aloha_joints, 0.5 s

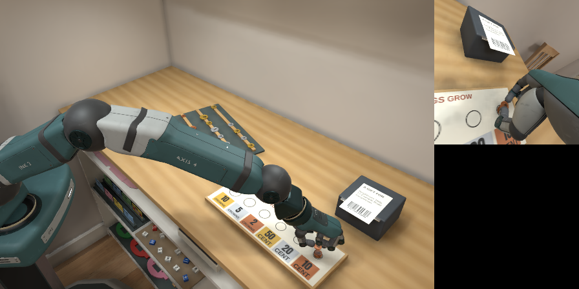R joints 8 54 62 27 0, 798 -95 34, -1 0 -100, 99 -15 -1, 5, tips 18 33 106, 18 60 108, 7 45 63. Torso joints 553. Camera 605 -563 694, -3 80 -60, 100 0 -6
[0.148, 0.942, 1.086, 0.473, 0.001, 0.05, 0.018, 0.033, 0.106, 0.018, 0.060, 0.108, 0.007, 0.045, 0.063, 0.553]

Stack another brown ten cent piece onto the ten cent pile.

[0.156, 0.953, 1.085, 0.457, 0.001, 0.00, 0.018, 0.038, 0.103, 0.019, 0.055, 0.105, 0.007, 0.045, 0.063, 0.553]
